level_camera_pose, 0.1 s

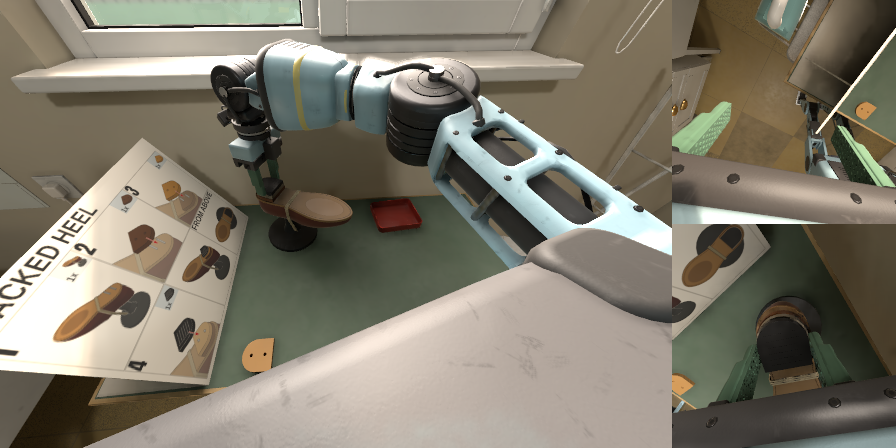R -163 331 433, -1 100 0, 34 0 94, 52. L -447 169 54, 0 100 0, 93 0 36, 110. Base. Head -21 48. Camera 1412, 0 74 67, 100 0 0
R459583358499600500534500594052 L388542264500600500593500536110 B500500500 E500500

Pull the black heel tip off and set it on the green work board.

R459582358499600500534500594040 E501500
